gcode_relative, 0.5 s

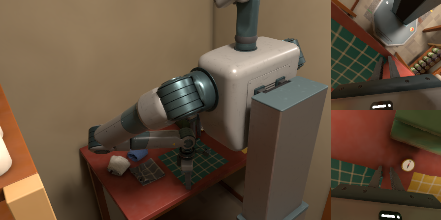R 533 -190 19, 0 0 -100, 8 -100 0, 30. L 262 81 16, 0 0 -100, -76 65 0, 18. Base. Camera -520 660 980, 73 -46 -50, -56 -82 -7

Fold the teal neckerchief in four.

T1 G91 G1 X-1.9 Y-2.0 Z36.3 A0.0 B-0.1 C5.5 S35.6
T2 G91 G1 X-8.7 Y7.8 Z1.7 A0.1 B0.2 C0.0 S36.4
